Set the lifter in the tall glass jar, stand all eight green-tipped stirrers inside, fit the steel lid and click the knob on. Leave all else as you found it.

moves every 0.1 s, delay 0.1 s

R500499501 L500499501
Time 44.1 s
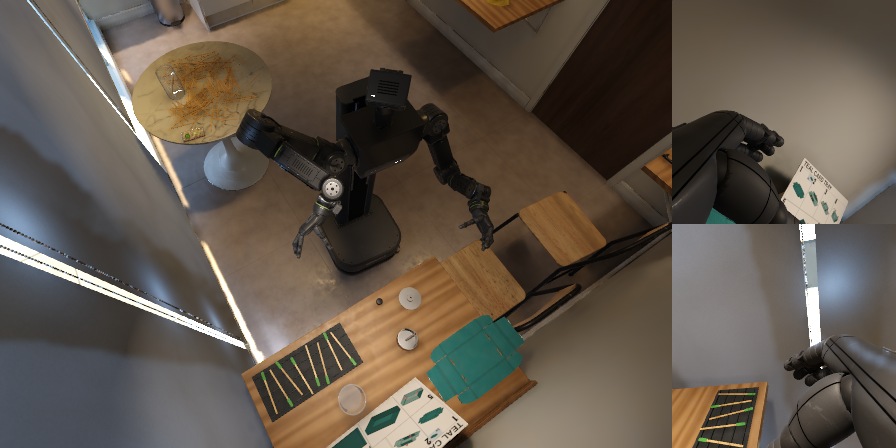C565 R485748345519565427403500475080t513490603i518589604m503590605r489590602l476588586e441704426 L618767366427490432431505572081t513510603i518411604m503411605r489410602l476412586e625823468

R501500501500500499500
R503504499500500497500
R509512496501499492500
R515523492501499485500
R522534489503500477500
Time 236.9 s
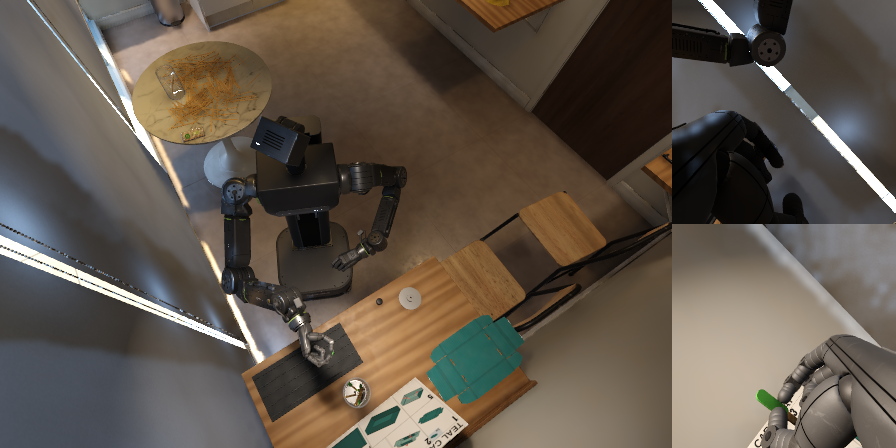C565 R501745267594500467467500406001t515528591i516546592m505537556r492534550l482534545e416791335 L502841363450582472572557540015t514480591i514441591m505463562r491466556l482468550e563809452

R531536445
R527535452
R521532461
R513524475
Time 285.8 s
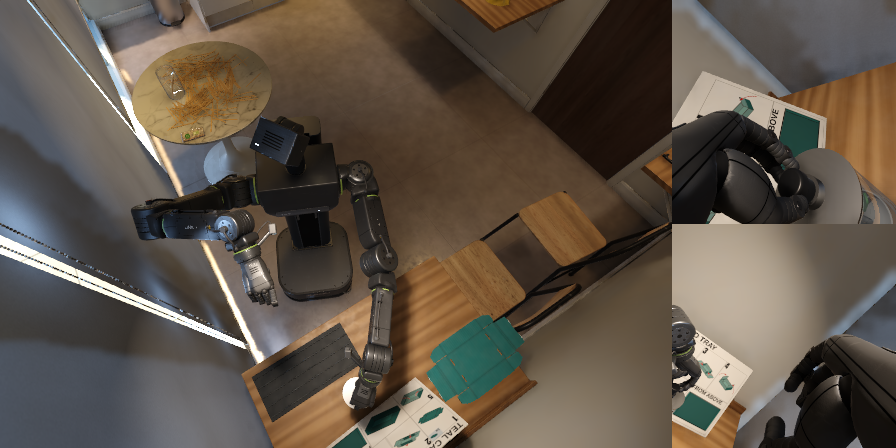C565 R463710301518590462538457418014t514520590i514559592m505537562r492534555l482533550e378709355 L518791246500600500533500594018t512477604i520446605m505447605r492464547l482465543e535757341

L500503503
hold
L500501503
hold
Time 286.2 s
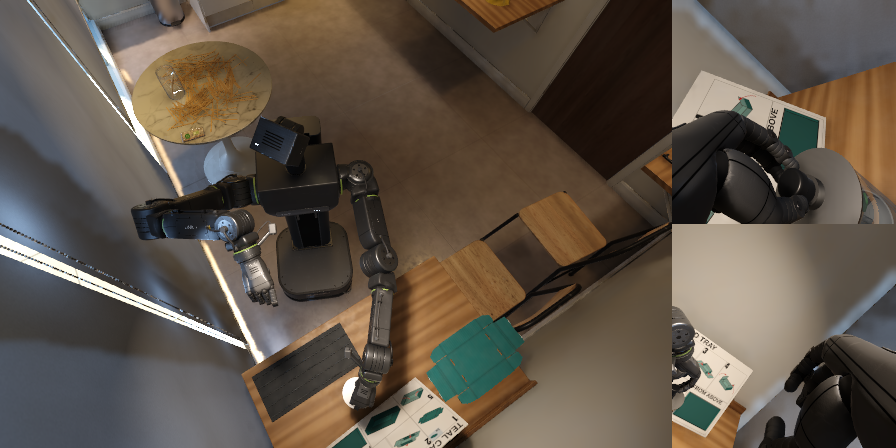C565 R463710301518590462538457418014t514520590i514559592m505537562r492534555l482533550e378709355 L518791246500600500533500594018t512477604i520446605m505447605r492464547l482465543e535757341

hold
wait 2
Lt501488497i499506498m500506498
Lt500496499i500502499m500502499
Lt500501500i500499500m500499500
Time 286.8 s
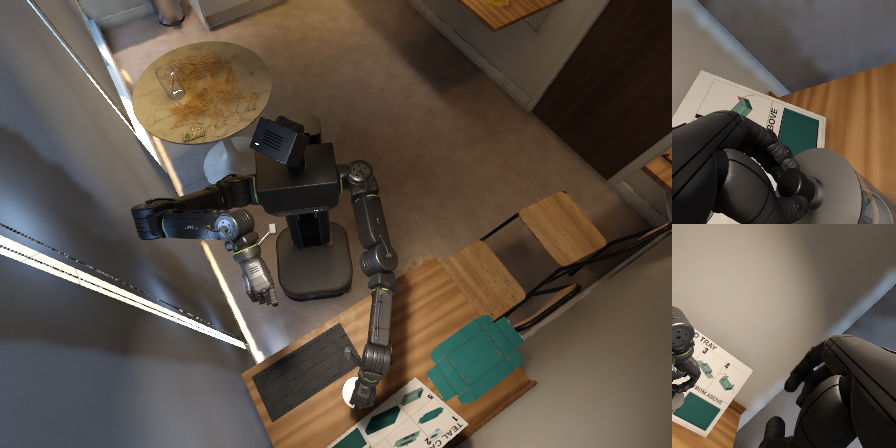C565 R463710301518590462538457418014t514520590i514559592m505537562r492534555l482533550e378709354 L518791246500600500533500594018t512477604i520446605m505447605r492464547l482465543e535757341

Lt500501500i500498500m500498500
Lt500501500i500498500m500498500
Lt500502500i500497500m500497500
Lt500506500i500494500m500492500r500500501l500500501
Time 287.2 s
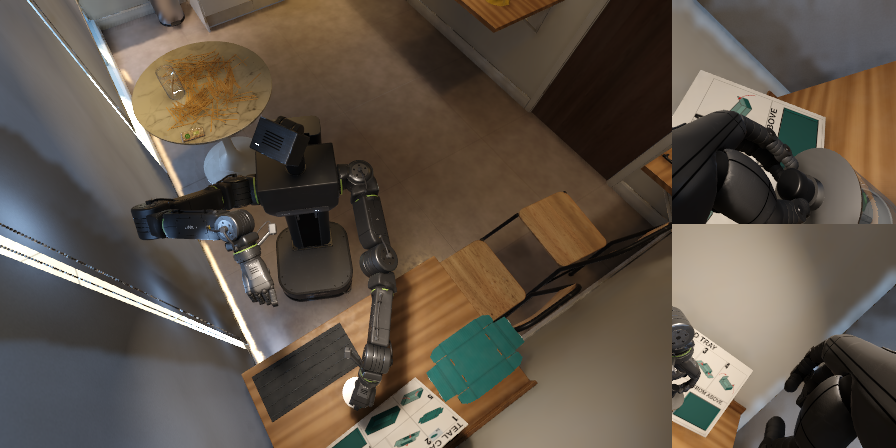C565 R463710301518590462538457418014t514520590i514559592m505537562r492534555l482533550e378709354 L518792246500600500533500594023t512480604i520444605m505445605r492464547l482465543e535757341

Lt501512500i500489500m500488500r500500503l500501503
Lt501515500i500485500m500484500r500501503l501503504
Lt500510500r500501505l500501503
Lt500505500
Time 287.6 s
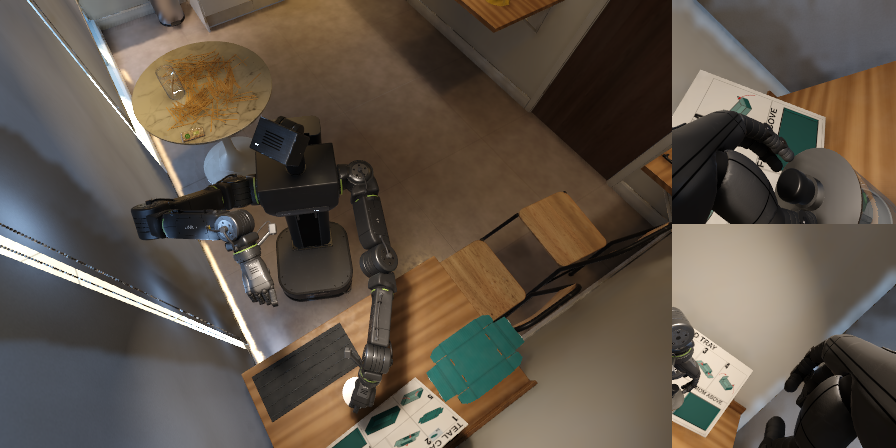C565 R463710301518590462538457418014t514520590i514559592m505537562r492534555l482533550e378709354 L518792246500600500533500594049t513492604i520431605m505430605r492465550l482467546e535758341

Ll500500501
Lr500500502l500500501
Ll500500501
Lr500500502l500500501
Lr500501501l501501503
hold
L501499503
L501494503
